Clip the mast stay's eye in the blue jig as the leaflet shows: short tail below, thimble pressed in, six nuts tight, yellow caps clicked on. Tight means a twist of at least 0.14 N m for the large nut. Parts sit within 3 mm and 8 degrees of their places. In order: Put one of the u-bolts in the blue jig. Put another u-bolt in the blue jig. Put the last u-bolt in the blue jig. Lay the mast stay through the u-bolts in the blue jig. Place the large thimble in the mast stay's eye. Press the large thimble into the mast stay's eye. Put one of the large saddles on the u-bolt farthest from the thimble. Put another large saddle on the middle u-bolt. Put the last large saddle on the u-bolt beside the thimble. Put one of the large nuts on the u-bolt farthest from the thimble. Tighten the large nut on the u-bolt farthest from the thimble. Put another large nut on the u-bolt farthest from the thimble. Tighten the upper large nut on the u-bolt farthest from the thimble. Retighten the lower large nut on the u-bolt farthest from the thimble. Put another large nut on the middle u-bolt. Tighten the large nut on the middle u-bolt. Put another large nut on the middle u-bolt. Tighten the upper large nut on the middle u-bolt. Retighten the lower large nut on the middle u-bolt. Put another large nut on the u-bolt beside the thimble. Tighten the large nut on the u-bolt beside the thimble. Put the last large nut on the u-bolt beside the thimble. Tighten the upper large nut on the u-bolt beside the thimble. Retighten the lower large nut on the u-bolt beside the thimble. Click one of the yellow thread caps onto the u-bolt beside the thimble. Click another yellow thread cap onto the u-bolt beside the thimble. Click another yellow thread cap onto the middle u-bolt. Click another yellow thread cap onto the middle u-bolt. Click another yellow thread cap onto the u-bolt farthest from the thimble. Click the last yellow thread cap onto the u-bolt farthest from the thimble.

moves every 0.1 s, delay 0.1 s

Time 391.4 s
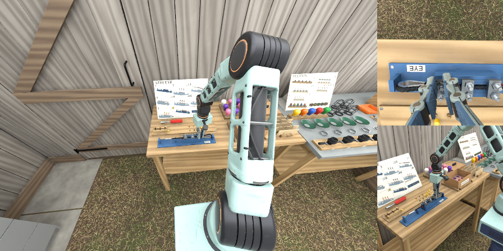C547 R520663382500600500404500473012e538527326

R496500501500552500500
R496500502500554501500
R496500502500553501500
R497500503500550501500e485501499
R498500502500531500500
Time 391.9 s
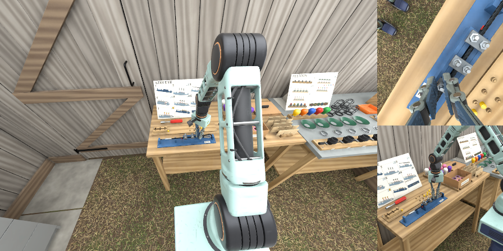C547 R518663382500600499432500574012e525526326

R499500501501510500500
hold
hold
R501500499500477500510
R502500498500454500505
